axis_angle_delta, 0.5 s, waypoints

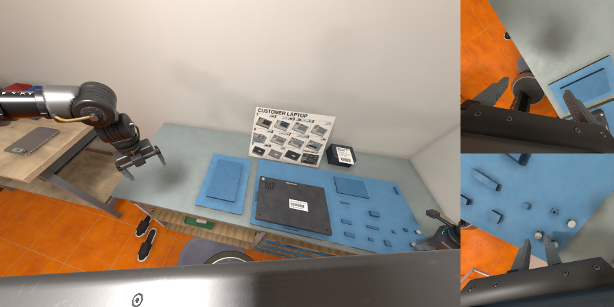R 183 -780 884, 0 0 -100, 50 -87 0, 26. L 455 296 1099, 0 0 -100, 54 -84 0, 110. Base. Camera 115 -4 1594, 63 -3 -78, -5 -100 0

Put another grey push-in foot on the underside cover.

right position: 0.0 0.0 -0.2; rotation: -0.56 0.76 -0.34 0.3
left position: 0.0 0.0 0.0; rotation: 0.78 -0.07 -0.63 0.1
base: 0.0 0.0 0.0
